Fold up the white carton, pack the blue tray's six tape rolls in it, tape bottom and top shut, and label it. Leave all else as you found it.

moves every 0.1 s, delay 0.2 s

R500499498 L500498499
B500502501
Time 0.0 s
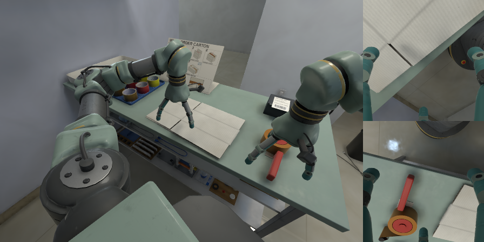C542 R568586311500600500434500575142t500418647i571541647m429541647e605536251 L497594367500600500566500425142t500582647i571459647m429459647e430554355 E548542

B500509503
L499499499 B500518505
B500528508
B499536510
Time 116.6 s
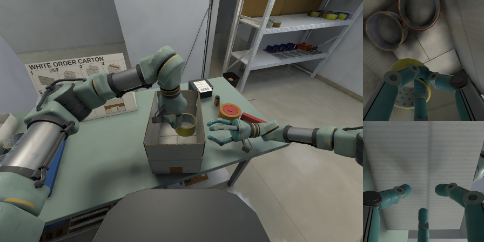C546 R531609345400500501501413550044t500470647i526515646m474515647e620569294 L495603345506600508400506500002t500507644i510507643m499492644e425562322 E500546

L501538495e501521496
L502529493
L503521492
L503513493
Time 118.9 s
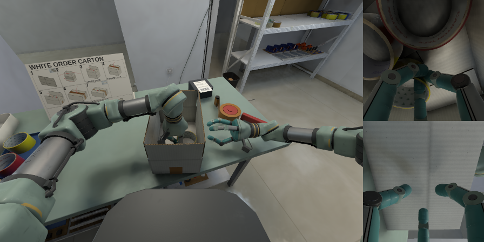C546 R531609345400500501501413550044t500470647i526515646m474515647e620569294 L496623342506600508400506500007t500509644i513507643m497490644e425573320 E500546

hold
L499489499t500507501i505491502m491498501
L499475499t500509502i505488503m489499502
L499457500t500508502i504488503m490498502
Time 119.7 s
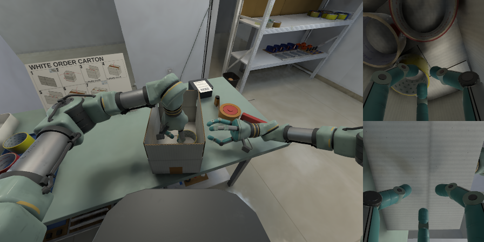C546 R531609345400500501501413550044t500470647i526515646m474515647e620569294 L496613343506599508400506500025t500521646i519492646m484488646e425566322 E500546

L494434499498515502500
L488440497496528504500
L482447495495540506500
L469458491495547506500
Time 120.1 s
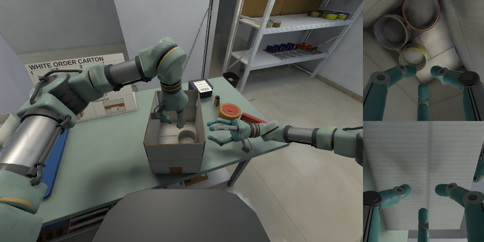C546 R531609345400499501501413550044t500470647i526515646m474515647e619569294 L495591343506600507400505505028t500522647i519490647m481488647e425549323 E500546

L456470486497550504500
L441482481498550502500
L430491478499550501500
L423496476500549501500
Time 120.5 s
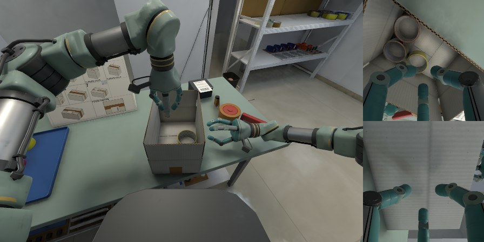C546 R531609345400499501501413550044t500470647i526515646m474515647e619569294 L485576340501600500417501555028t500522647i519490647m481488647e416531318 E500546

L421499474500549500500e430496459
L421501474500549500500e432500454
L421504474500548500500
L421506474500548500500
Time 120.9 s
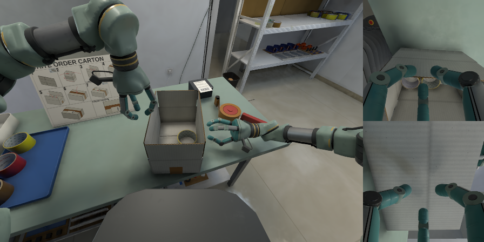C546 R531609345400500501501413550044t500470647i526515646m474515647e620569294 L464574334501600500452500588028t500522647i519490647m481488647e399529310 E500546

L421508474500547501500
L421509474500547501500
L421509474500547501500
L422511475500548500500
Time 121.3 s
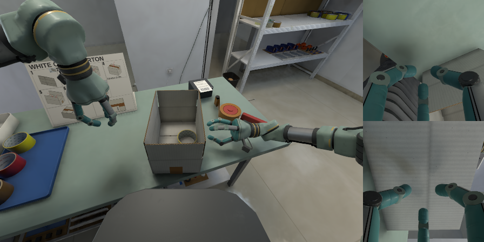C546 R531609345400500501501413550044t500470647i526515646m474515647e620569294 L436577326501600500509500600028t500522647i519490647m481488647e374531287 E500546

L423512475500548500500
L424516475500546500500
L424518476500545501500
L425522476500543501500
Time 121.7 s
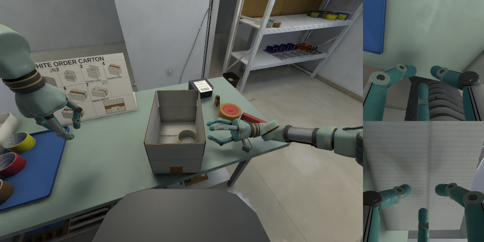C546 R531609345400500501501413550044t500470647i526515646m474515647e620569294 L413580319501600500552499585028t500522647i519490647m481488647e363534271 E500546

L426525476500543501500
L426527475500542501500
L426527475500542501500
L427529476500541501500
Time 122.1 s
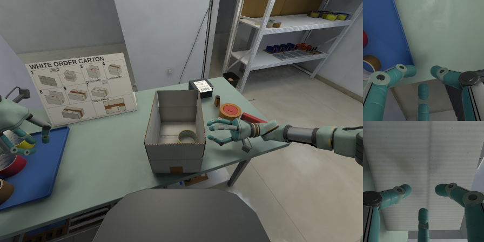C546 R531609345400500501501413550044t500470647i526515646m474515647e620569294 L386588311501600500589499546028t500522647i519490647m481488647e355545247 E500546

L429531476500541501500
L432537478500539501500
L436542479500536501500
L452536483500527501500
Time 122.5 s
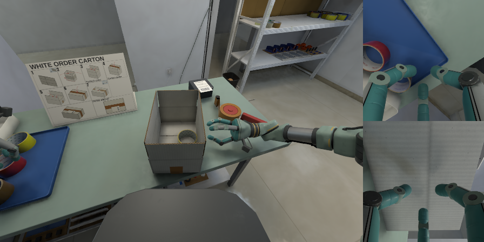C546 R531609345400500501501413550044t500470647i526515646m474515647e620569294 L363598304501600500600499503028t500522647i519490647m481488647e354553234 E500546

L472523489
L489508495
hold
hold
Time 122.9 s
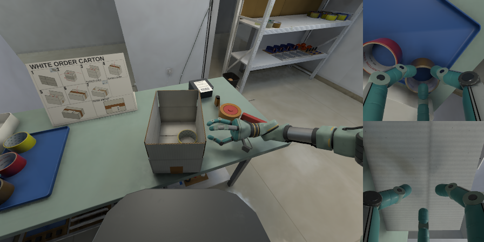C546 R531609345400500501501413550044t500470647i526515646m474515647e620569294 L348609300501600499597499475028t500522647i519490647m481488647e355555230 E500546

hold
hold
hold
L502498499
L503498499
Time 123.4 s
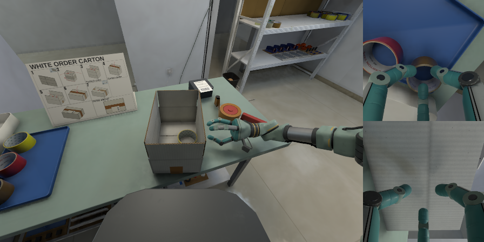C546 R531609345400500501501413550044t500470647i526515646m474515647e620569294 L347609299500600500597500474028t500522647i519490647m481488647e355555229 E500546

hold
hold
L501498499
Le501504502
hold
